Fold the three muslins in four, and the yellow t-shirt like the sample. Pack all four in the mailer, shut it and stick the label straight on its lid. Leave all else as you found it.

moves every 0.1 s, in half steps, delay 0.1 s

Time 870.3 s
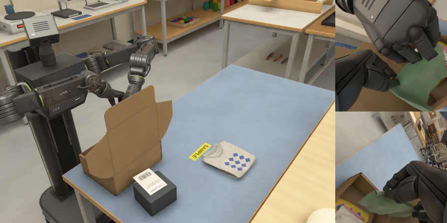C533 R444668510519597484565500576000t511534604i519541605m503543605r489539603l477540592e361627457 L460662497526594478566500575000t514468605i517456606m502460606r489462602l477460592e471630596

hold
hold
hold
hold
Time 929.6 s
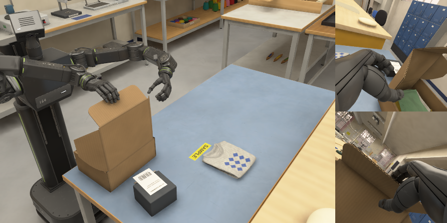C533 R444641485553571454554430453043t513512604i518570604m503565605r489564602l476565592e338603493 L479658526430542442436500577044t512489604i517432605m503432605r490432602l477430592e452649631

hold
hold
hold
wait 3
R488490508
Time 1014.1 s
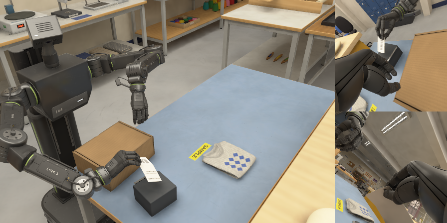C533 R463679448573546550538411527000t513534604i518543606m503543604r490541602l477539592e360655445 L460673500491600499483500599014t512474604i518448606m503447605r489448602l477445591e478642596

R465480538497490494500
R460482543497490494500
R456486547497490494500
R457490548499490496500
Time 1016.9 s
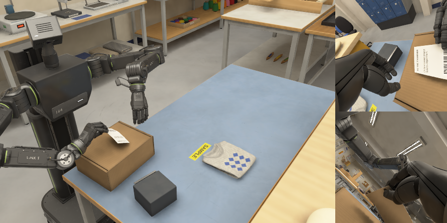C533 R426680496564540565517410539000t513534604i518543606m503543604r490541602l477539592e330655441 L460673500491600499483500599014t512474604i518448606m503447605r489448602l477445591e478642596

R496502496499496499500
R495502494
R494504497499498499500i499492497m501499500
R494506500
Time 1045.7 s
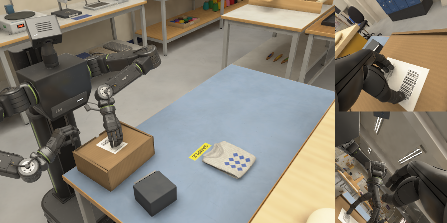C533 R404670474563540566510411544014t513526605i518553605m503553606r490553602l477555592e307651445 L432694494499600495463504593049t512492604i518431605m503429605r489429602l477430592e474635575

L498494507499478499500t500495500i500503500m500499500e488478484
L497496508499474499500t500499500i500501500e481462480
L497496511499472499500t500496500i500503500m500503500e477456478
L498496513499472499500t501500500i500499500e474454478
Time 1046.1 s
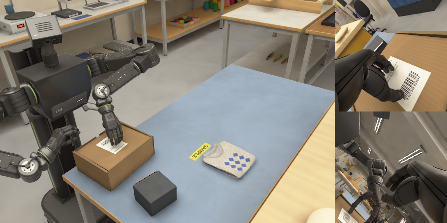C533 R404670474563540566510411544014t513526605i518553605m503553606r490553602l477555592e307651445 L432693495499600495452504588045t512489604i517433605m503429605r489432602l477430592e472632572

L498498516500472497500t500501500e471452478
L498498516500474497500t500501500e468452478
L498498516500476497500e468454481
L498498513499480499500e472462485
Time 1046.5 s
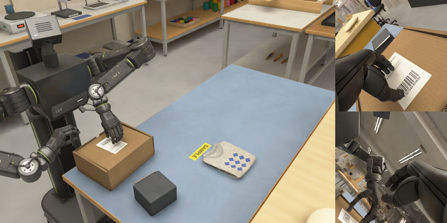C533 R404670474563540566510411544014t513526605i518553605m503553606r490553602l477555592e307651445 L432693497501600494438505578044t513489604i518433605m503432605r489432602l477430592e467623569

L500500511500484500500e478472488
hold
L500498506
hold
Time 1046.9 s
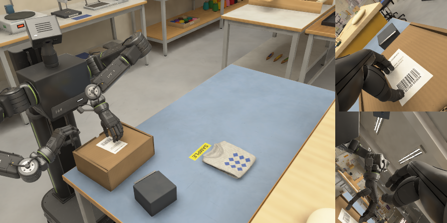C533 R404670474563540566510411544014t513526605i518553605m503553606r490553602l477555592e307651445 L432693499502600494430506571044t513489604i518432605m503432605r489432602l477430592e463617567

hold
hold
R496498501t500495500i500505500m500505500r500505500l500505500 L499504501e495496494
R493498498t500489500i500511500m500511500r500510500l500510500 L499508501e490490493
R487496495t500484500i500515500m500515500r500515500l500515500 L500510503e486488491
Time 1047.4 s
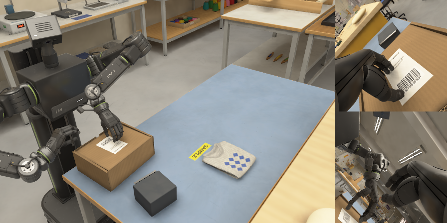C533 R404670474563540566510411544015t513526605i518553605m503553606r490553602l477555592e307651445 L432693499502600495430505571044t513489604i518432605m503432605r489432602l477430592e462617567

R485494495t500482500i500517500m500516500r500513501l500516499 L500510503e489490491
R483494494t500482500i500517500m500517500r500516500l500515497 L500508503e493496493
R480494494t500482500i500517500m500517500r500518500l500514495 L500506503
R479494492t500485498i500515498m500516499r500516499l499512495
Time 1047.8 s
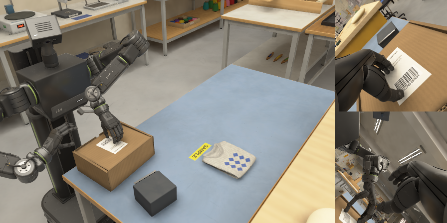C533 R402669473564540566510411544057t513505605i518574606m503574606r490572603l477576591e305651446 L432695499502600495430505571044t513489604i518432605m503432605r489432602l477430592e461615565

R480494491i500509498
R480494491i500504499r500506500
R480494491
R479494489t500499500 L500498503
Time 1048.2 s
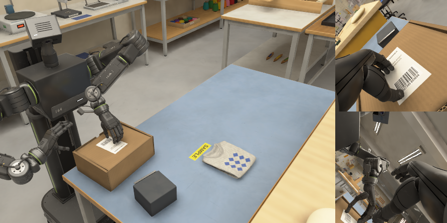C533 R398668471564540566510411544081t513490603i518589604m503589605r490589602l476588586e302652448 L432695499502600495430505571044t513489604i518432605m503432605r489432602l477430592e460615565

R480492491 L497492500
R479492492 L486492483
R479492492 L476494468
R478494491 L477502472
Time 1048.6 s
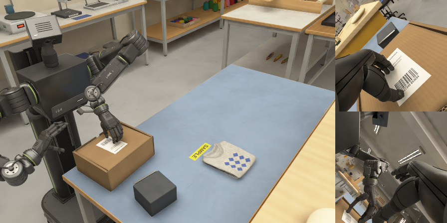C533 R395667469564540566510411544081t513489603i518589604m503590605r490591603l476588586e298653449 L431694498502600495430505571044t513489604i518432605m503432605r489432602l477430592e460615565

R478494491 L486508485
R480494494 L496508498
R480492494 L500506503
R480494491
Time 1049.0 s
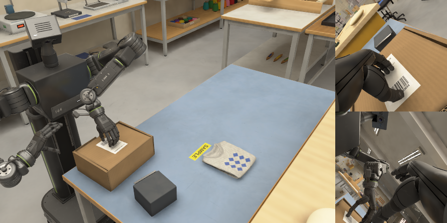C533 R391666466564540566510411544081t513489603i518589604m503590605r490591603l476588586e296653451 L428695493502600495430505571044t512489604i518432605m503432605r489432602l477430592e458616560

R479494489 L500506503
R480494491
R480494491 L501504504
R482494492 L501498504t500501500
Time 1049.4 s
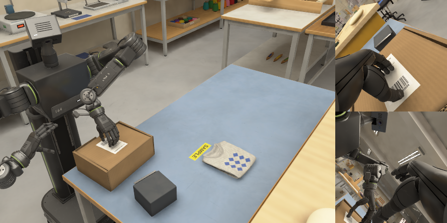C533 R387665464564540566510411544081t513489603i518589604m503590605r490591603l476588586e293654452 L428695494502600495430505571044t512489604i518432605m503432605r489432602l477430592e458616560

R483494494 L499494501
R485494495 L485492484e481494480
R489494497 L473494468
R493496498 L475500471
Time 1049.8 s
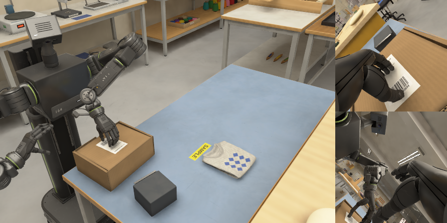C533 R384665462564540566510411544081t513489603i518589604m503590605r490591603l476588586e291654454 L427694493502600495430505571044t513489604i518432605m503432605r489432602l477430592e457615559

L486508485
L499508499
L501506504
L501506504t500499500
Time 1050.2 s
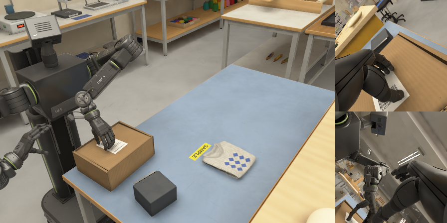C533 R383664462564540566510411544081t513489603i518589604m503590605r490591603l476588586e291654454 L424695488502600495430505571045t513490604i518432605m503432605r489432602l477430592e454616555

hold
hold
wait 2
L501498501501500501500t499499501
L506492497503500503500m500500501
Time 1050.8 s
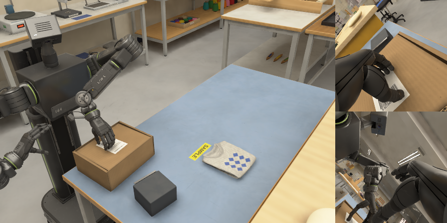C533 R383664462564540566510411544081t513489603i518589604m503590605r490591603l476588586e291654454 L424695489502600495430505571044t513489604i518432605m503432605r489432602l477430592e454616555

L529490481
L549492468
L543500473t500500499
L523508487m500500499
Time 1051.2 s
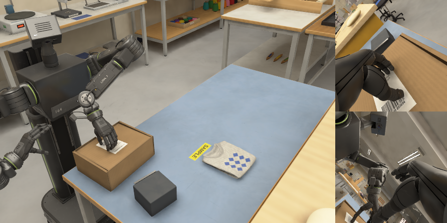C533 R383664462563540566510411544081t513489603i518589604m503590605r490591603l476588586e291654454 L428694485500600496430503571044t512488605i518432605m503432606r489432602l477430592e456617556

L507508499e496502496
L500508503m500499500
hold
hold
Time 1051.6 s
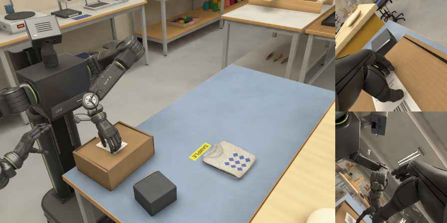C533 R382664462563540566510411544081t513489603i518589604m503590605r490591603l476588586e291655454 L431695483501600496430503571043t512488604i518432605m503433604r489432602l477430592e456618556

Lt501501500m500498501
L500504503t501501501
L500498503m500498502
L503492506
L515492522t501502500m500497501
L526494539t500501500m500498501
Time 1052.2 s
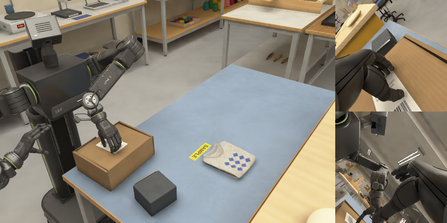C533 R383664462563540566510411544081t513489603i518589604m503590605r490591603l476588586e291655454 L431694483501600496430503571044t513489605i518432605m503433606r489432602l477430592e456618557

L523502536t499500500m500500499
L512508522m500501499
L501510507t500499500
L499508501
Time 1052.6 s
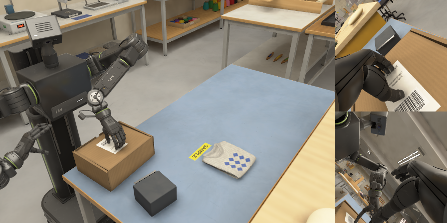C533 R383664462563540566510411544081t513489603i518589604m503590605r490591603l476588586e291655454 L435694489501600496430503571045t512490605i518432605m503432605r489432602l477430592e460617562

hold
Lm500501501
hold
L500504503
L500500503
L503494506
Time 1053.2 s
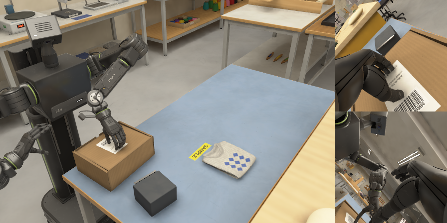C533 R383664462563540566510411544081t513489603i518589604m503590605r490591603l476588586e291655454 L435694488501600496430504571045t512489605i518432605m503432605r489432602l477430592e460618561

L513492523
L524494538e514490536
L522502535e513494529
L512506519
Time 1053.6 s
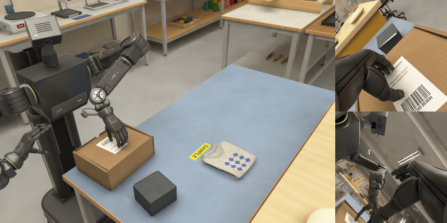C533 R383664462563540566510411544081t513489603i518589604m503590605r490591603l476588586e291655454 L438694492501600496430503571044t513489605i518432605m503433606r489432602l477430592e461617565

L503508506
L500508503
Lm500499500
hold
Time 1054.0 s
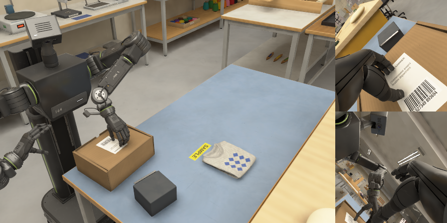C533 R383664462564540566510411544081t513489603i518589604m503590605r490591603l476588586e291655454 L439695493501600496430504571044t513489605i518432605m503433605r489432602l477430592e462617567

L500506503
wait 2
L500502503m500499501
L500498503
L500492503
L500484503
L500478503
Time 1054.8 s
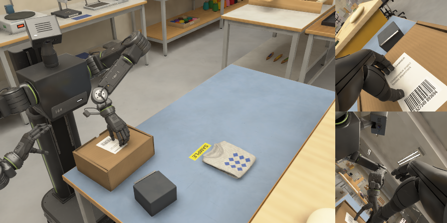C533 R383664462563540566510411544081t513489603i518589604m503590605r490591603l476588586e291655454 L439694493501600496430503571044t513489605i518432605m503432605r489432602l477430592e462616567

L499476501
L499478501
L499480501
L500482503
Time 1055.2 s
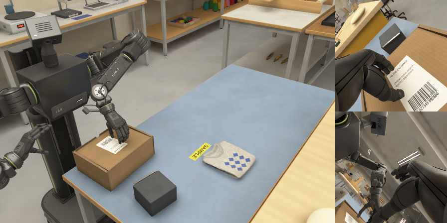C533 R383664462563540566510411544081t513489603i518589604m503590605r490591603l476588586e291655454 L439690493501600496430503571044t513489605i518432605m503432606r489432602l477430592e462615568

L500486503
hold
L500496503
hold
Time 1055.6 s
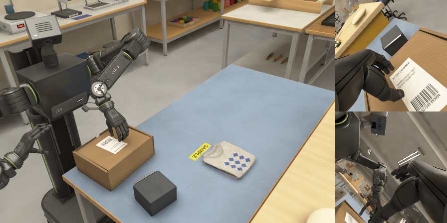C533 R383664462563540566510411544081t513489603i518589604m503590605r490591603l476588586e291655454 L439688493501600496430503571044t513489605i518432605m503432606r489432602l477430592e462614569

hold
hold
L501488504t500503500i500497500m500498500r500497500l500497500
L504478507499502499500t500508500i500492500m500492500r500492500l500492499
L509468513499504499500t500514500i500487500m500487500r500487500l500489497
